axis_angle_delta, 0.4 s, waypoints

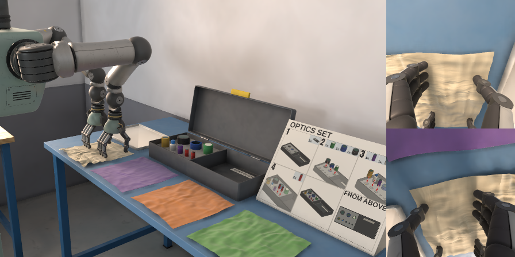R 459 -26 21, -5 1 -100, -99 11 5, 89, tips 0 -55 145, 23 52 147, 0 52 147, -23 52 147. L 464 120 20, -5 0 -100, 99 -11 -5, 90, tips 0 55 145, 23 -52 147, 0 -53 147, -23 -52 147. Base. Camera -426 -1441 647, 66 69 -30, 73 -69 2

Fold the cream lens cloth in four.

right position: -1.6 0.0 2.1; rotation: 0.40 0.92 -0.06 0.3; gripper: 8.5; thumb: 0.0 0.2 0.0; index: 0.0 -0.2 0.0; middle: 0.0 -0.2 0.0; ring: 0.0 -0.2 0.0
left position: -1.4 -0.1 2.1; rotation: 0.15 0.99 0.00 0.5; gripper: 8.4; thumb: 0.0 -0.2 0.0; index: 0.0 0.2 0.0; middle: 0.0 0.2 0.0; ring: 0.0 0.2 0.0
base: 0.0 0.0 0.0
